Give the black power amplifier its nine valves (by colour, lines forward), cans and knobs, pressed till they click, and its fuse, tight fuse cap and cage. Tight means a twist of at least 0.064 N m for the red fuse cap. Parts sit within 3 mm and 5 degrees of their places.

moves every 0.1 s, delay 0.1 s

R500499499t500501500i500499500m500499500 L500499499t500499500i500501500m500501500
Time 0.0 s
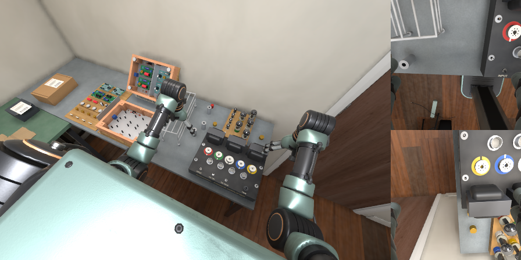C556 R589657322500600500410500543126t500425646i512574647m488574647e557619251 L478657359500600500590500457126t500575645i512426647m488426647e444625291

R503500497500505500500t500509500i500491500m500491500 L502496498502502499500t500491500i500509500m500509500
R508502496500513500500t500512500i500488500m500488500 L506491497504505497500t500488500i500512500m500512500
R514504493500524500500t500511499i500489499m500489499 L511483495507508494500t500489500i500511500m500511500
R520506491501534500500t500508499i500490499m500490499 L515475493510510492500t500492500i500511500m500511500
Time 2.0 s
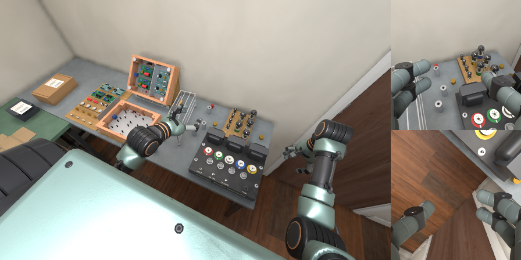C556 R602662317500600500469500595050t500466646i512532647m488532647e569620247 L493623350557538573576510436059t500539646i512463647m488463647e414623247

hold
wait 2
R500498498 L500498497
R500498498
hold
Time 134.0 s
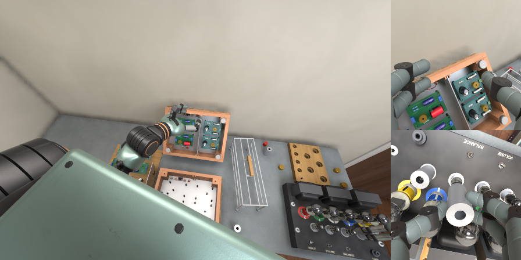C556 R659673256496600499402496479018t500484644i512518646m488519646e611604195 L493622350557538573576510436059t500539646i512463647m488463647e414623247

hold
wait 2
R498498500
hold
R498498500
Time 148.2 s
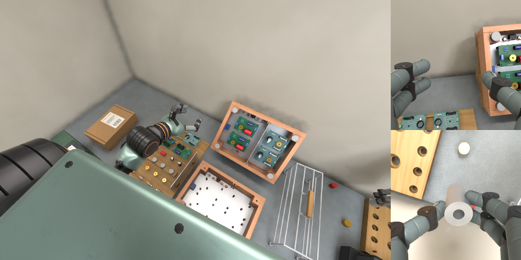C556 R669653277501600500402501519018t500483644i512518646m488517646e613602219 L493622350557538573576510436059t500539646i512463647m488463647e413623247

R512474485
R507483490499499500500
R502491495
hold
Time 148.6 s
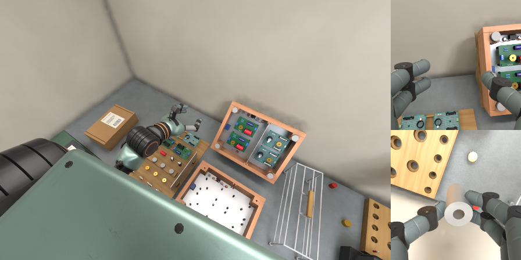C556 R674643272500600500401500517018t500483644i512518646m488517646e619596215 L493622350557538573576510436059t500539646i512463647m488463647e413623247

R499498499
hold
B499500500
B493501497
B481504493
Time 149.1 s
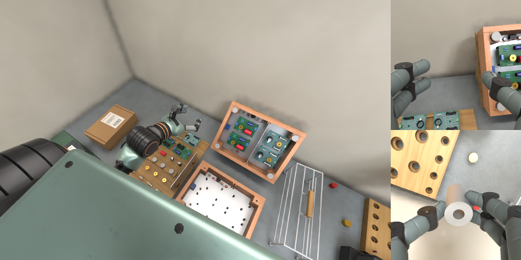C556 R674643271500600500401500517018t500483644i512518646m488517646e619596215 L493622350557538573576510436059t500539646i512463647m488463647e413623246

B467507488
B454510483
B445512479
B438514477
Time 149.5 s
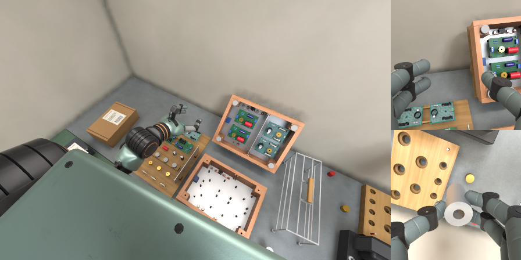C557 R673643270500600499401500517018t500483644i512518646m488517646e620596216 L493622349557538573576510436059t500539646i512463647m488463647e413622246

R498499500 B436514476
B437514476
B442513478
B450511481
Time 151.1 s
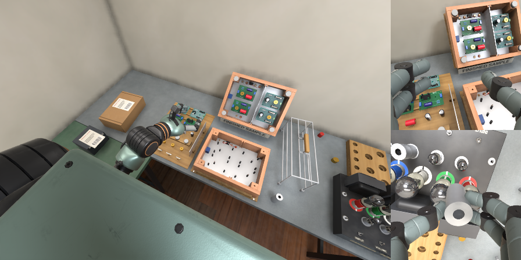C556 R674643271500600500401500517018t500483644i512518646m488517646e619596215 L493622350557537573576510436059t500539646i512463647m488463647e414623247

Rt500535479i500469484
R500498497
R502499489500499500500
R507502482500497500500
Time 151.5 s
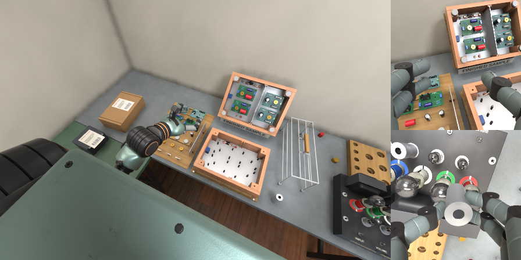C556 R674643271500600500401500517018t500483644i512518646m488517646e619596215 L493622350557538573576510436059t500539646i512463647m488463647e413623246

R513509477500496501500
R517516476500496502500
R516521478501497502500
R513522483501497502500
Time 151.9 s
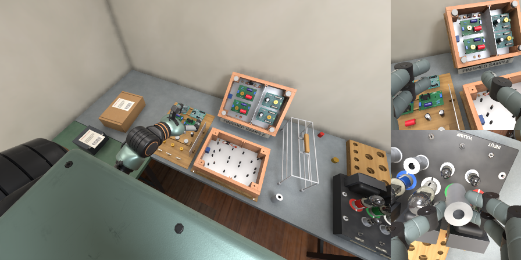C556 R680648262498600500401498512018t500483644i512518646m488517646e620594211 L493622350557538573576510436059t500539646i512463647m488463647e414623247

R508518489
R504513494500499501500
R501506497
R499501499
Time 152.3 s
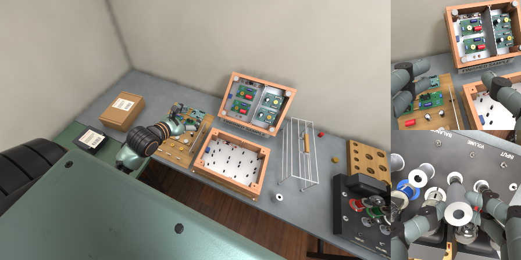C556 R684655258496600500401496509018t500483644i512518646m488517646e621594212 L493622350557538573576510436059t500539646i512463647m488463647e413623247

hold
hold
hold
R498500499
R498502499
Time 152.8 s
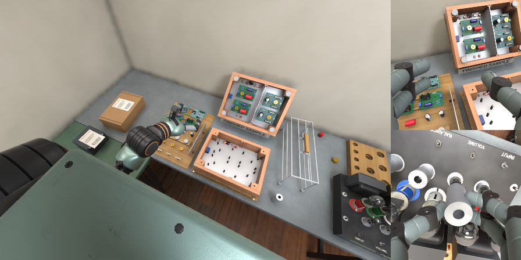C556 R684656258496600500401496509018t500483644i512518646m488517646e620594213 L493622350557538573576510436059t500539646i512463647m488463647e413623247

R498504499
R498505499
R498505500
R498505500
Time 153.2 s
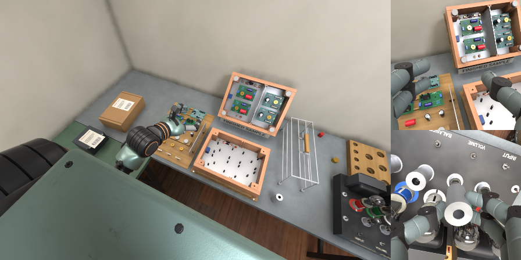C556 R684658258496600500401496509018t500483644i512518646m488517646e620594213 L493622350557538573576510436059t500539646i512463647m488463647e414623247

R499507500
R499509499
R499512499
R498513500
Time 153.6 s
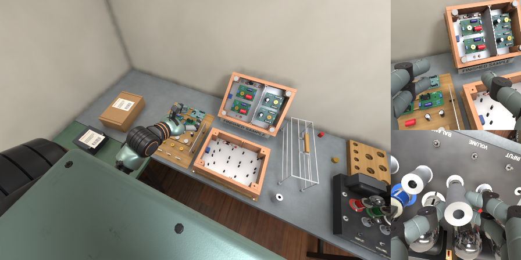C556 R684662258496600500401496509018t500483644i512518646m488517646e620595214 L493622350557538573576510436059t500539646i512463647m488463647e414623247

R498513500
R499511499
R499509499
R498507499
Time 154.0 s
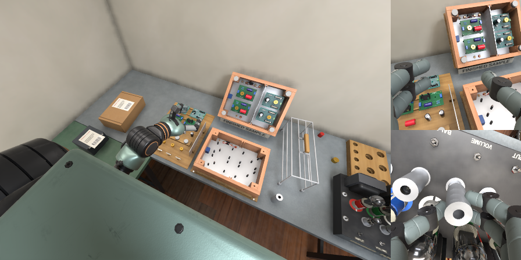C556 R684667258496600500401496509018t500483644i512518646m488517646e619596216 L493622350557538573576510436059t500539646i512463647m488463647e414623246

R499506500
R499506500
R499506500
R499506499
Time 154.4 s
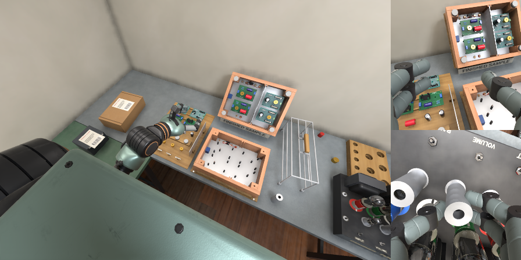C556 R683671258496600500401496509018t500483644i512518646m488517646e618596218 L493622350557538573576510436059t500539646i512463647m488463647e414623247

R499507499
R498509499
R498510500t500534480i500469483
R498515499
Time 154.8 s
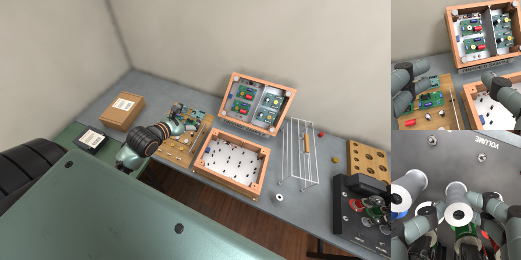C556 R684673258496600500401496509018t500483644i512518645m488517646e619596220 L493622350557538573576510436059t500539646i512463647m488463647e414623247

R498518499
R498518499t500536478i500471487m500469485
R499518499
hold
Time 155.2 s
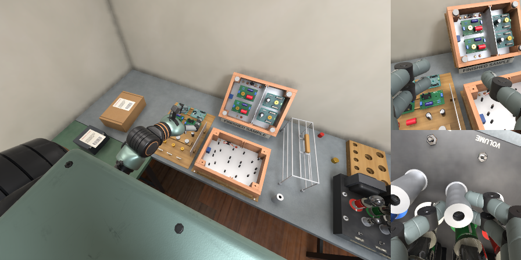C556 R686674258497600501400497509017t500483643i512518645m488517645e621595223 L494622350557537573576510436059t500539646i512463647m488463647e416623247

R498517499
hold
R498516499
R498511499
R499505499
R499500499
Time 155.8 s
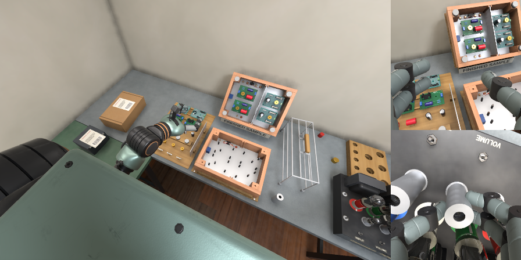C556 R686674258497600501400497509017t500483643i512518645m488517646e620595224 L494622350557537573576510436059t500539646i512463647m488463647e416623247

R499496499500500500500
R498496499
R498496500
hold
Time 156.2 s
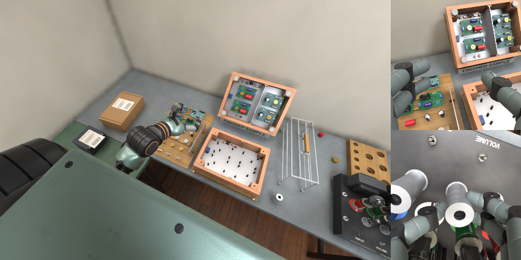C556 R683673258496600500401496509017t500483643i512519646m488517646e618597220 L493622350557538573576510436059t500539646i512463647m488463647e413623247

hold
R499498500t500527485i500476490m500475489
R499499500t500510496i500492497m500491497
Rt500499500i500501500m500501500
Rt500498500i500502500m500502500
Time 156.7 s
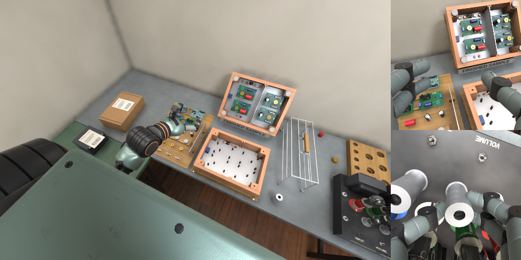C556 R684674258496600500401496509019t500483643i512519646m488517646e618596220 L493622350557538573576510436059t500539646i512463647m488463647e413623247

Rt500498500i500503500m500503500
Rt500498500i500502500m500503500
Rt500498500i500502500
R498497499t500499500
R498489499500500499500
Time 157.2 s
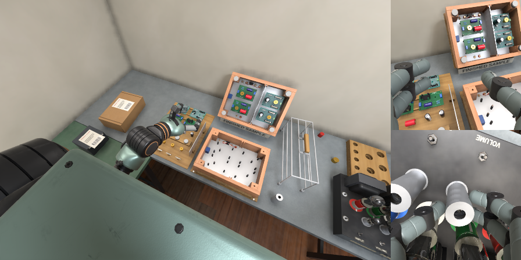C556 R684674258496600500400496509026t500479644i512523646m488522647e618596220 L493622350557538573576510436059t500539646i512463647m488463647e413623247

R498481499500500497500t500498501m500503500
R495477499500500497500t500497501
R491477501500500497500t500493501i500504500m500505500
R480482505t500494501
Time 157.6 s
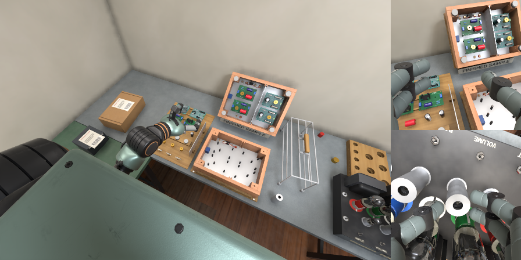C556 R683668258499600500400499509030t500477644i512524646m488524647e618598214 L493622350557538573576510436059t500539646i512463647m488463647e413623246

R468488509
R454495513
R445500517
R439504519
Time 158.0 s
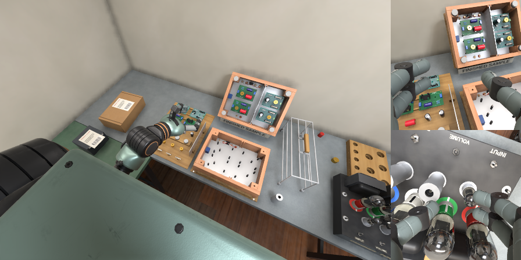C556 R671663262501600500400501509039t500472645i512528646m488527647e615601204 L493622350557538573576510436059t500539646i512463647m488463647e413623247

R438505519
R437507519
R436508520500500501500
R437509520
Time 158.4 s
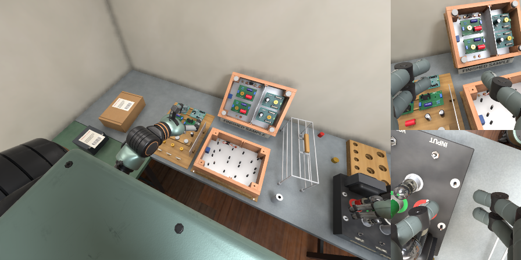C556 R647665269501600500400501509039t500471645i512528646m488528647e607609200 L493622350557538573576510436059t500539646i512463647m488463647e414623247

R437509519
R439508519
R437509519
R440509519
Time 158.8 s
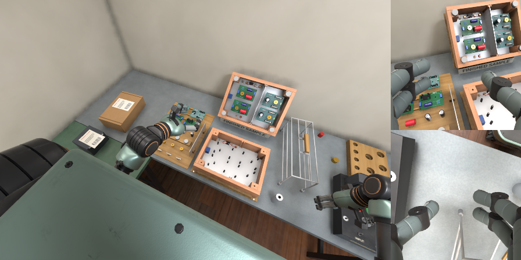C556 R621669277501600500400501509039t500471645i512528646m488528647e590622205 L493622350557538573576510436059t500539646i512463647m488463647e414623247

R443510518
R453508514
R461508512
R472507508
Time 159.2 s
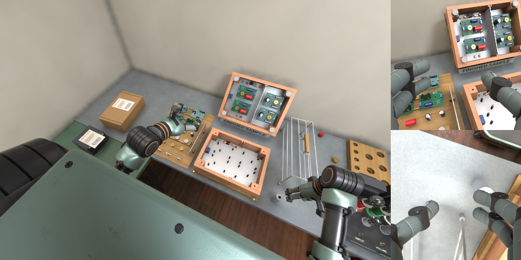C556 R600673284500600500400500509039t500471645i512528646m488528647e566630214 L493622350557538573576510436059t500539646i512463647m488463647e414623246

R482506504
R491504501
hold
hold
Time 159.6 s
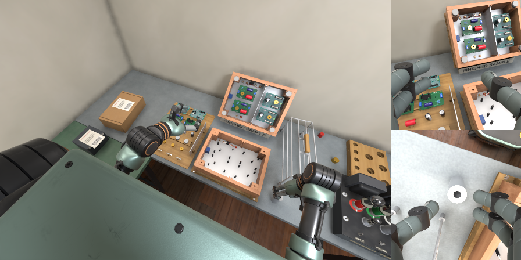C556 R590676287500600500400500509039t500471645i512528646m488528647e555631217 L493622350557538573576510436059t500539646i512463647m488463647e414623246

hold
hold
hold
R501499499
hold
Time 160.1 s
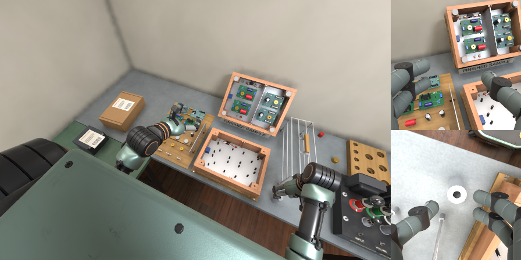C556 R590676287500600500400500509039t500471645i512528646m488528647e555631217 L493622350557538573576510436059t500539646i512463647m488463647e414623247

hold
hold
R500505499
R500511498
R500518498
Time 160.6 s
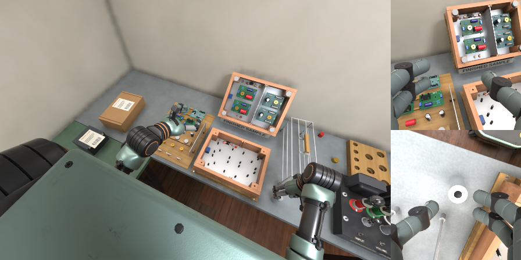C556 R590677288500600500400500509039t500471645i512528646m488528647e556631217 L493622350557538573576510436059t500539646i512463647m488463647e414623247

R500522499
R500521499
R499517499t500504500i500497500m500496500
R499511499t500505500i500496500m500495500
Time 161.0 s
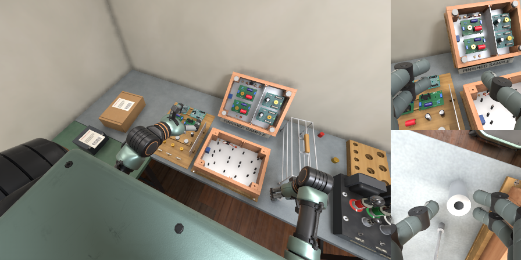C556 R590685287500600500400500509039t500471645i512528646m488528647e556631216 L493622350557538573576510436059t500539646i512463647m488463647e414623247

R499507499t500505500i500496500m500495500
Rt500505500i500496500m500495500
R500501499t500505500i500496500m500495500
Rt500505500i500496500m500495500
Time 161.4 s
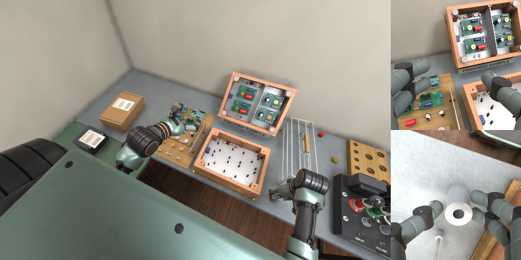C556 R590689287500600500400500509029t500477645i512524646m488522647e555631216 L493622350557538573576510436059t500539646i512463647m488463647e414623247

R500499499t500505500i500496500m500495500
Rt500499500i500496501m500500499
Rt500501499i500501500m500498499
Rt500517493i500489496m500486495
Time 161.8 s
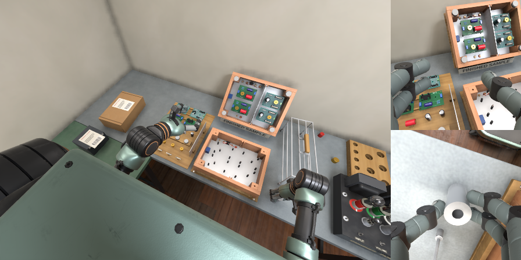C556 R590689287500600500400500509023t500480646i512520647m488520647e555631216 L493622350557538573576510436059t500539646i512463647m488463647e414623247

Rt500531484i500479491m500476490
Rt500535480i500474488m500471487
Rt500533481i500474488
Ri500473488
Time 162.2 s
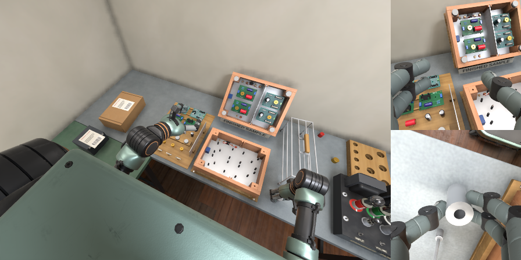C556 R590689287500600500400500509018t500484644i512519646m488518646e555631216 L493622350557538573576510436059t500539646i512463647m488463647e414623247

Rt500531482
R500498499
R502491499
R506484497
R516480494t500529484i500475489m500474488
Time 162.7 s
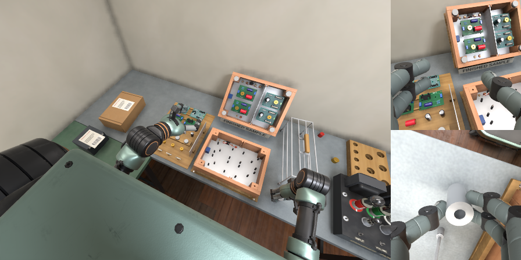C556 R591687287500600500400500509018t500484644i512519646m488518646e556631215 L493622350557538573576510436059t500539646i512463647m488463647e414623247

R528479491500500501500t500526487i500478491m500476490
R542477487
R553477484
R559476482
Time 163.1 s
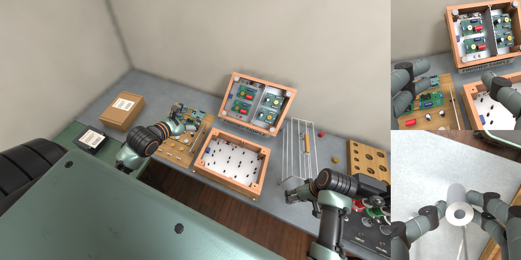C556 R604678283500600500400500509018t500483644i512519646m488518646e568629212 L493622350557538573576510436059t500539646i512463647m488463647e414623247

R559476481
R560476481
R561476481
R559477482500500501500
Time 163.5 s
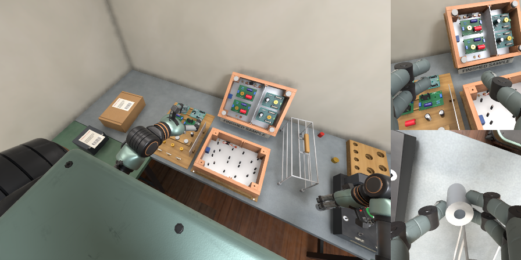C556 R628669276499600500400499509018t500483644i512519646m488518646e593620205 L493622350557538573576510436059t500539646i512463647m488463647e414623247

R561477482
R558479482
R554480483501500501500
R547483485
